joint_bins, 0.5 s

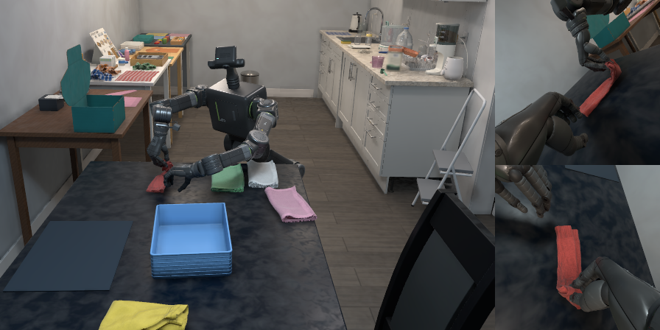R joints 102 -4 -73 54 68 -97 57, 601 66 824, -44 2 -90, 90 -5 -44, 0, tips 13 36 125, 23 49 125, 4 52 126, -13 47 122, -27 49 109. L joints 91 32 -60 32 126 -79 -82, 701 246 806, 12 -41 -90, -25 87 -43, 30, tips 15 -24 124, 21 -69 125, 4 -69 125, -12 -69 122, -28 -71 109. Torso joints 132. Base. Camera 1905 1646 1632, -71 -60 -37, -65 76 2

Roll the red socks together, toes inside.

145 86 112 22 163 135 45 0 128 128 128 128 128 128 128 128 128 128 128 128 128 128 128 128 128 128 128 128 128 128 79 128 128 128 128 128 128 128 128 128 128 128 128 128 128 128 128 128 128 128
